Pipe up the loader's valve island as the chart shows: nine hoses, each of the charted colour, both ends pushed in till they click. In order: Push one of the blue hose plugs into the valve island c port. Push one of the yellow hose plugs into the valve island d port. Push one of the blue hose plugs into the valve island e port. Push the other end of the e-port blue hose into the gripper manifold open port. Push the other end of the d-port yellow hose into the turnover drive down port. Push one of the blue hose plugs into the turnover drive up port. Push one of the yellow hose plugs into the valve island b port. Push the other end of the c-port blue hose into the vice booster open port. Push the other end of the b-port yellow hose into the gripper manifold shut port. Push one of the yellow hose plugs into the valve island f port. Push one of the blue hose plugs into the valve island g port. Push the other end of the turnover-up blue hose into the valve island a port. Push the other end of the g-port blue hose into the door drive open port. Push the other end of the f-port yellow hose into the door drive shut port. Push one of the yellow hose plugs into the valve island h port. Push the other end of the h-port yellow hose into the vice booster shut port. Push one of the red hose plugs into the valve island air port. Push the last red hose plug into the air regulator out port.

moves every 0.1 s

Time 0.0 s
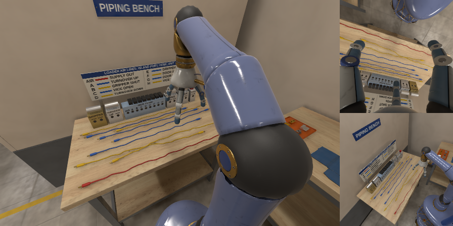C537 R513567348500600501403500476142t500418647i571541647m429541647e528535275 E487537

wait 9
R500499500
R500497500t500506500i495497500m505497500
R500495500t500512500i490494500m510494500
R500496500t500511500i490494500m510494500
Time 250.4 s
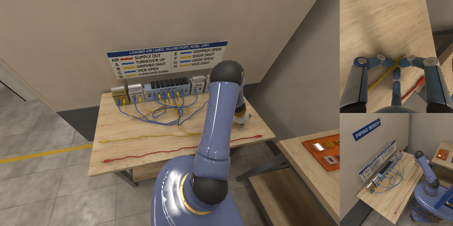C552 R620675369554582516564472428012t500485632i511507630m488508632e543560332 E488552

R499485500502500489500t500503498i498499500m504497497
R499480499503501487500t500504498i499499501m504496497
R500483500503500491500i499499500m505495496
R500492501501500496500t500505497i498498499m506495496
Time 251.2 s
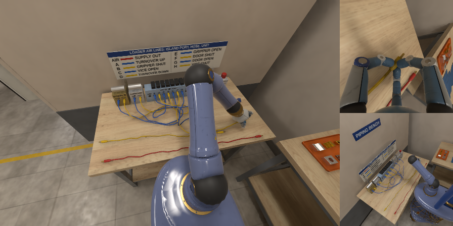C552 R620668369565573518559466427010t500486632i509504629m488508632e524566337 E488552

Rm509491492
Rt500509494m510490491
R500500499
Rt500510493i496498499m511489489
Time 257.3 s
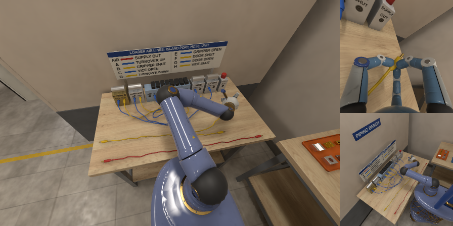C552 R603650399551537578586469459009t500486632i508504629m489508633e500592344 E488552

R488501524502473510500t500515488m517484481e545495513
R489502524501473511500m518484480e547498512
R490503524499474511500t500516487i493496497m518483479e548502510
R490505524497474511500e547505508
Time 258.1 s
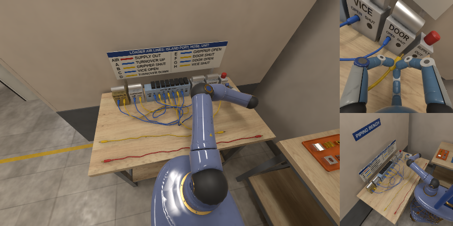C552 R590655422468548582593501536008t500486632i507504628m489507633e537597351 E488552

R493515521488482507500t499515487i498499502
R494517519488487504500t499515487i499499502
R496513513491492501500t499515487i499500503
R499507506t499515487i500500503
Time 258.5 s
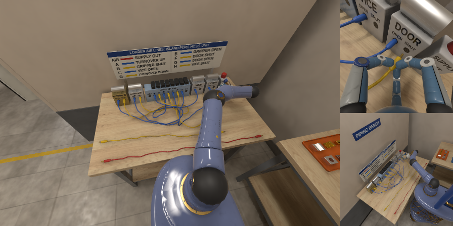C552 R587662429449558564583515553008t500486632i507504628m489507633e550605350 E488552

Rt499514488i502501504m515484481
Rt499511491i503502504m512486486
Rt499511491
Rt499512489m513485484
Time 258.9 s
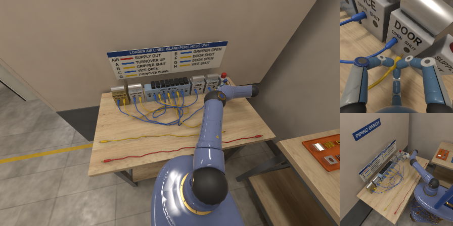C552 R587662430449558564583515553009t500486632i508505630m489507633e551606350 E488552

Ri500500502
hold
Rt499513489m514485483
hold
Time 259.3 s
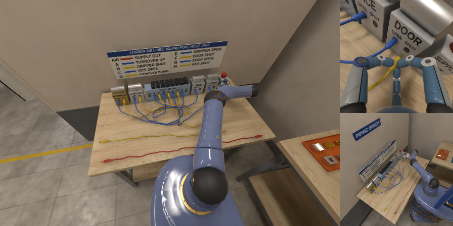C552 R587662430449558564583515553010t500485632i510505631m489507632e551606350 E488552

hold
R499499504497502500500
R497498509495504500500e498491499
R497497508496504499500e498488499
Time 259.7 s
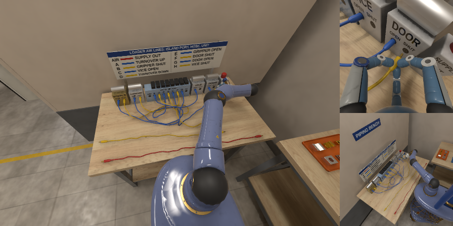C552 R586663432451560563585517550010t500485632i510505631m489507632e550604350 E488552

Rt499515488i497498500m516484481
Rt499513489i499499500m514485483
hold
Rt499513490
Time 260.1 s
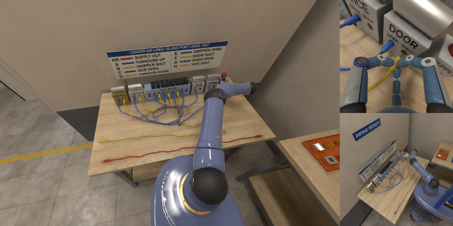C552 R586662432453562563586517548010t500485632i510505631m489507632e550602350 E488552

R500500500
hold
R500500502
R500500504e505496498
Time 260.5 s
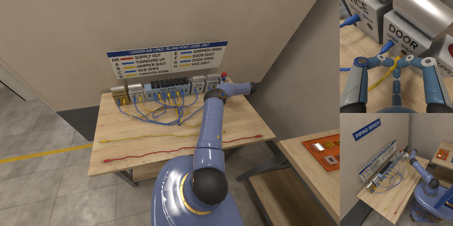C552 R586662433453562563586516548010t500486632i510505631m489507632e550603350 E488552

R499500505e509491497
R499499506t499514489m515484482e510490496
R499499504t499515487i496498499m517483479e507493497
Rt499513490i498499501m514484483
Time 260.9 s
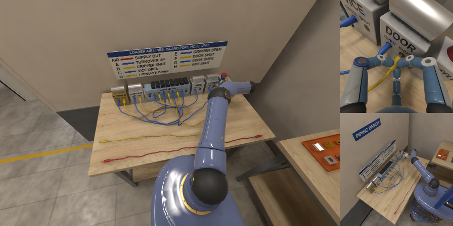C552 R586662435453561563586516548010t500486632i510505631m489508632e554599348 E488552

Rt499515488i497498500m516483480
Rt499517486i495497498m518482477
R500500501502501501500t499518485i493496497m520482475
R499501501510506502500t499517486m519482476
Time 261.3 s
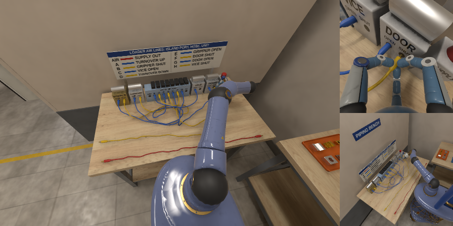C552 R586662435453561564586516548010t500486632i510505631m489508632e554599348 E488552

R498501501519512502500m518482477
R497501501523515503500t499516487i494497497m518482478
R498501501522514503500e488497502
R500500502510507501500
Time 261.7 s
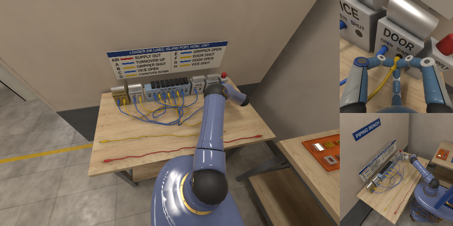C552 R586662436465535587594508535009t500486631i508504631m489507632e548595349 E488552

R500499504498499499500
R499499507496497499500
R499499510498499500500
R498499510
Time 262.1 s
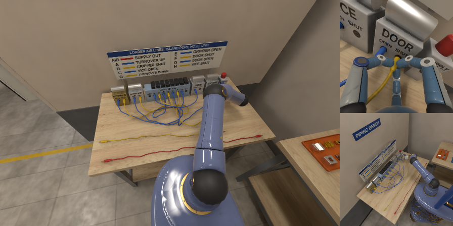C552 R586662437464538585593508536009t500486631i508504631m489507632e548596349 E488552

R497500510t499516487i496498499m518482477
R498500509
R498500507t500515490i485492485m520488482
R499500502
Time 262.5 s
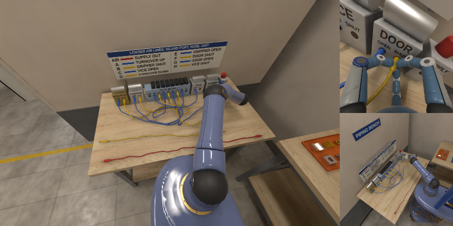C552 R585662439464538585593508535009t500485631i508504630m488507631e548596350 E488552

R500500497
R500500496i486492487
Rt500514490i489493490m518488483
Ri488493490m519487482
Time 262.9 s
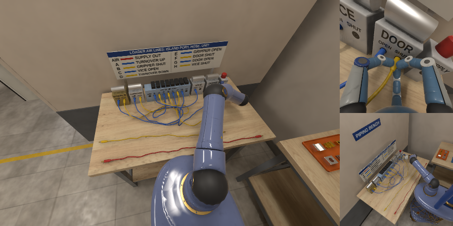C552 R585662437464538586593508535008t500486632i507504629m489508632e548595349 E488552

Rt500515488m520487480
Rt500511492i491494493m516489486
Rt500504498i496498498m506496496
R501500497t500499500i501500500m499500500
Rt500498500i501501500m499500500
Rt500498500i502501500m498500500
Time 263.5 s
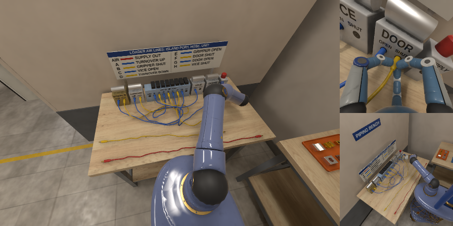C552 R586662437464538585593508535011t500484633i508504629m488509633e548595349 E488552

Rt500498499i503502500m498500499
Rt500495500i506503501m495502500
Rt500495500i507504502
Ri506503503m497501500
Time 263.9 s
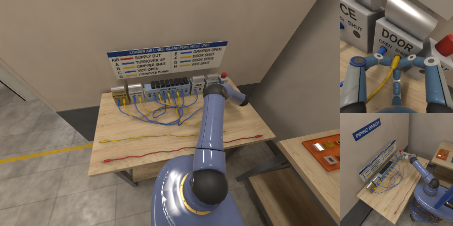C552 R586662437464538585593508535021t500480632i514508630m484511633e548595349 E488552

Ri504502503
hold
R501499497t500499501i502501501
R503497494
R508491491t500501500
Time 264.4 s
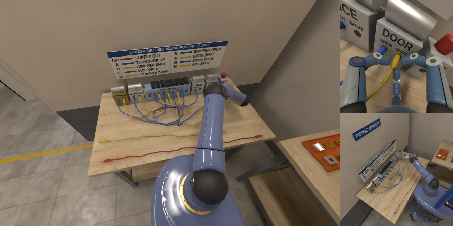C552 R586661435464538585593508535025t500478633i517510632m483510633e548594349 E488552

R511484489
R506475482
R497468475t500501500e488471493
R488467467e480467491
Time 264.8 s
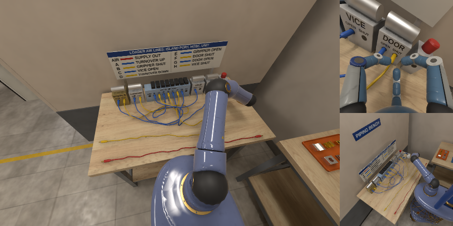C552 R588651427465538586593508535024t500480633i517510632m483510633e546585346 E488552

R482471461
R479475460
R480478464
R487487478
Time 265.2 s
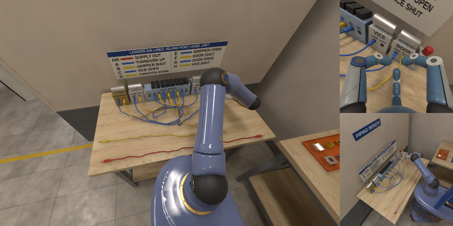C552 R581640411466538586594507534024t500480633i517510632m483510633e538570340 E488552

hold
hold
hold
B499500500
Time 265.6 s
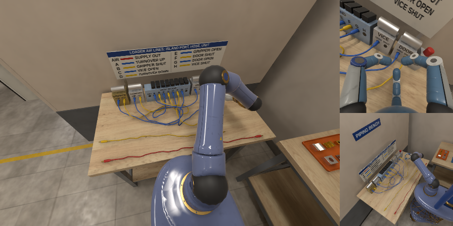C552 R579639409465538586593508535024t500480633i517510632m483510633e537568339 E488552

B492503501
B481508501
B474512501
B477511502
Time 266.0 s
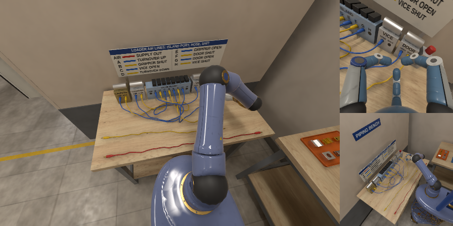C552 R579639409464538585593508535024t500480633i517510632m483510633e537568340 E488552

R500500501 B487506501
hold
hold
hold
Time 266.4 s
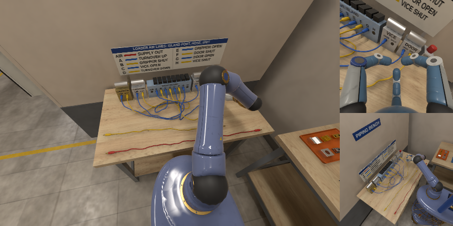C552 R579639409464538585593508535024t500480633i517510632m483510633e537568339 E488552

R498501487494509498500
R496505473487519497500
R493506459483525496500e451467472
R494509451481528495500e445468465
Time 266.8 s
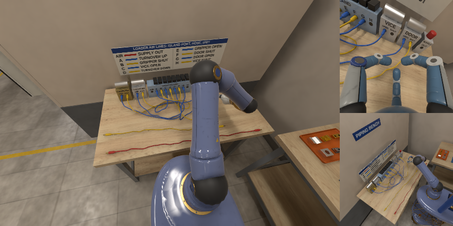C552 R579641399486552584599508511024t500480633i518510632m483510633e524559332 E488552

R494511447480529495500e447471459
R493513445479530495500e457470451
R493514444479530494500e478465442
R494517444479530494500e498466443
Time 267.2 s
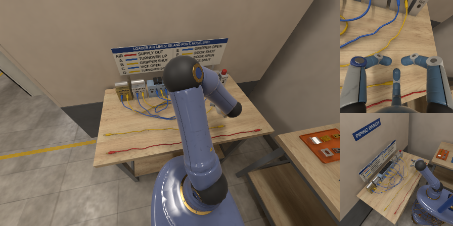C552 R577647375524573564594498467024t500480633i518510632m483510633e508546312 E488552

R495520446479530495500e506477460
R494523450479529495500e501491483
R494526460482525495500e493505506
R495526472486519497500e488514519
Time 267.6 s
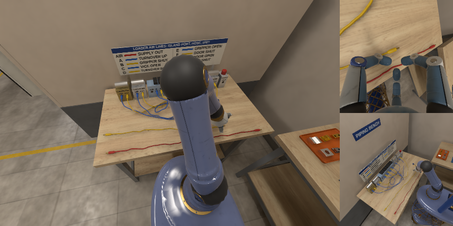C552 R576657354549583527573478435024t500480633i518510632m483510633e506542304 E488552

R498516486492510499500
R499506495
hold
hold
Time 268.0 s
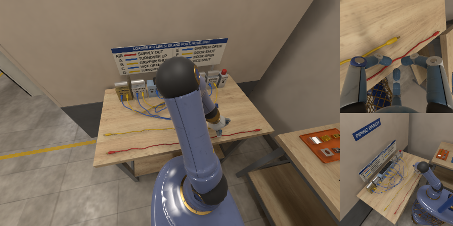C552 R575661350552584517567473431024t500480633i518510632m483510633e504544307 E488552

hold
hold
R512511517500507499500
R522523532500512499500e508528547
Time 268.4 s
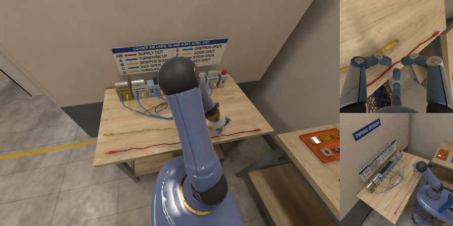C552 R579664355553583513562472426024t500480633i518510632m483510633e505546312 E488552

R519531529500511500500e508532546
R511530516500507501500e506528534
R505518506e503516518
R502506502e501505505
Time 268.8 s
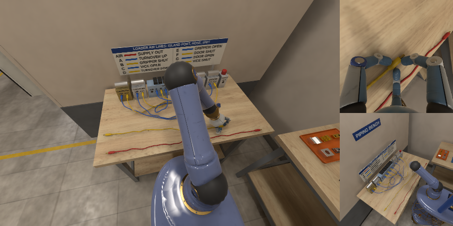C552 R583675361554584508555472421024t500480633i518510632m483510633e508558327 E488552

R500500500501500500500e501500500
hold
hold
R500503500
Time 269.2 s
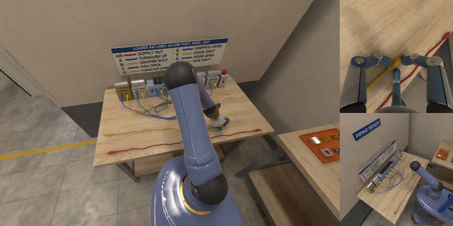C552 R583675361554584509555473421024t500480633i518510632m483510633e508558327 E488552

R500506499t500503500i498499500m502498500
R500505499t500505500i496498500m504497500
Ri496498500
Rt500504501i496498500m504497500
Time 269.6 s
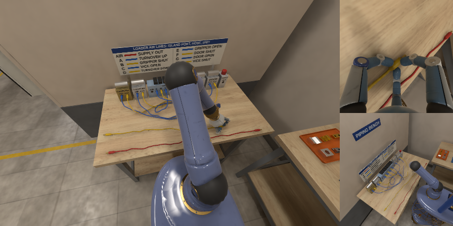C552 R583675361553584509555474421017t500485632i516509633m487509633e508558328 E488552

Rt500499500i499500500m504497500
Rt500501499i496498498m503497498
R501503499499500499500t500502498i495497497m503497497
R501498499500500496500
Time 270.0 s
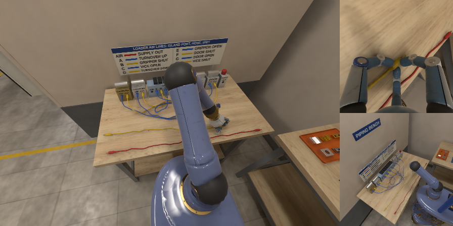C552 R583675361554584509555473421015t500485632i515509632m488508632e508559328 E488552

R500491499501500492500
R499483500501500488500t500503499i498499500m504497497
R499480500501500487500t500504498i499499500m505496496
R499487500501500492500t500505498i499499500m505495496
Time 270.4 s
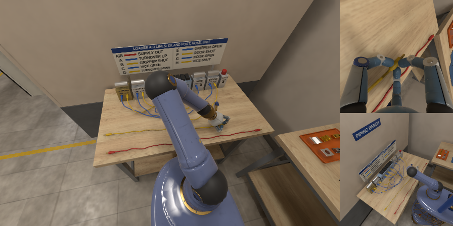C552 R583668361566574511550466420012t500485632i511506630m489508632e494564325 E488552

R500495500501500497500t500505497i498498499m506494495
Rt500506497i497498499m507493495
R500500500500500499500i497498499m508493494
Rt500507496i497498499m508492493
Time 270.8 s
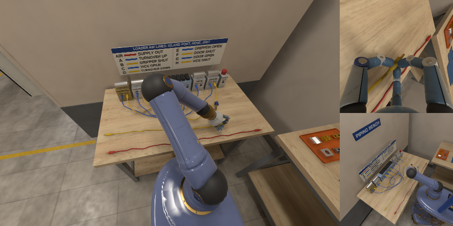C552 R583668361568573511550466420010t500486632i510505630m489508633e491565324 E488552

Rt500508495i497498499m509491492
R500496500500500499500m509491491
R499474501501499496500t500509494i496498498m510490490e487494485
R499450503502497492500e478488470
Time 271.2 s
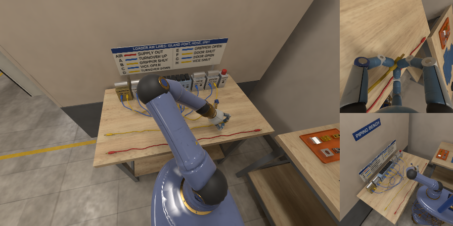C552 R583660361570570513549465420010t500486632i509505629m489508633e488564321 E488552

R498440505504494490500t500510493m511489489e475487463
R497440508505491489500i496498499m512488488e475491462
R496440513507487488500t500511492m513488487e476494462
R496441517509484488500i496497499m513487487
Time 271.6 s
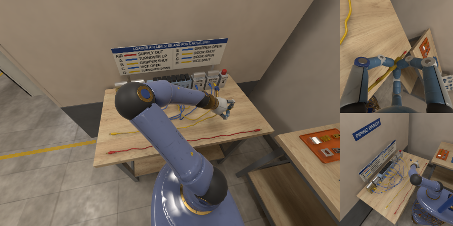C552 R582637365576559527555464425009t500486632i508505629m489508633e479558304 E488552

R495444522511481489500t500512491i495497499m514487486
R494449526512477491500i495497498m514486484
R492457530512475494500t500513490m515486484
R493466533512474497500t500514489i494497498m516485483
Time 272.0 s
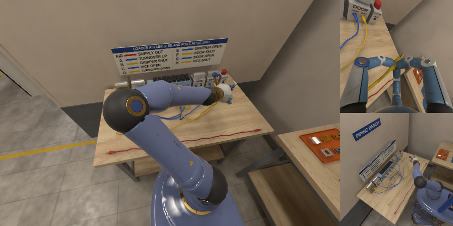C552 R578613378565542563575469442009t500486632i508504629m488508633e477554294 E488552

R493475536511472500500e529479504
R493483537509471503500t500515488i494496498m517484481e544473510
R493493537506471505500m518484480e558471514
R493500538505471507500t500516487m518484479e566476519
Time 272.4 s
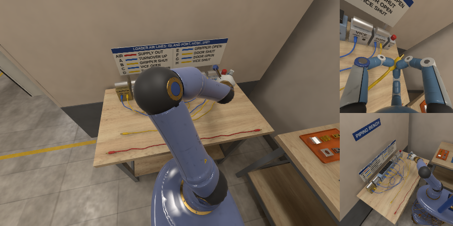C552 R574607395532536588594478475008t500486632i507504629m488507633e495544297 E488552

R492506540503470509500e563489530
R492513540500470509500t499515487i496497499e550506543
R492524540497471510500i497498500e540524556
R492535539494473511500i498498501e537537561
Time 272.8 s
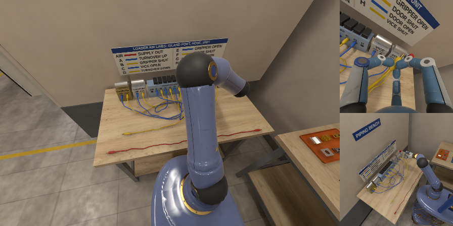C552 R569615413489539592598491516008t500486632i507504629m488507633e516546316 E488552

R493544537492475510500m517484479e536545559
R494550534490477509500i499499502e536550552
R495555529489481507500e533552544
R496557525489485505500e529552535
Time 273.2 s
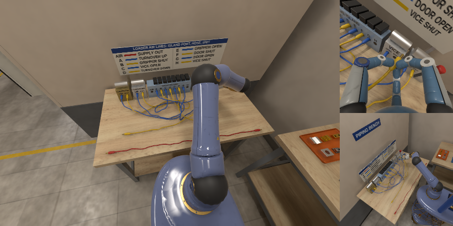C552 R565637427458549576589506545008t500486632i507504629m488507633e530567338 E488552

R496557521490489503500i500500503m516483480e524550528
R497555517491492502500e519546521
R497545512493496501500
R499534508495499500500
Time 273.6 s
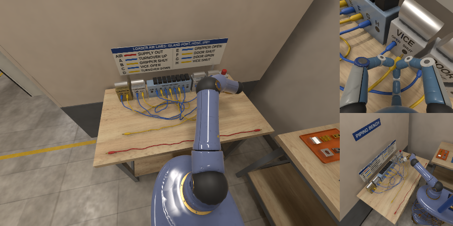C552 R564659434449557565584515553008t500486632i507504629m488507633e538586347 E488552

R499519503t500515490i488493490m519488484
hold
hold
Rt500513491i494497498m516488486
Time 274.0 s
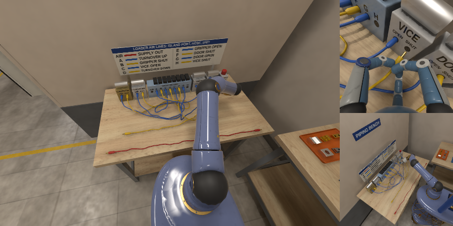C552 R564662434450558564584515553003t500488632i497498620m494511632e539589349 E488552

Rt500512493i501500504m512486488
Rt500511494i503502506m509486490
Rt500509495i505502507m507487492
Rt500508496i506503508m506487494
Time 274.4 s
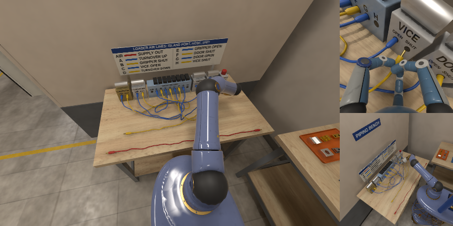C552 R564662434450558564584515552003t500489633i496499621m495512633e539589349 E488552

Rt500507496i507504508m504488495
R501500498500500499500t500505497i508504508m502490496
R505498487499503498500t500505497i508504508m502490496
R509496473498506496500m502491496
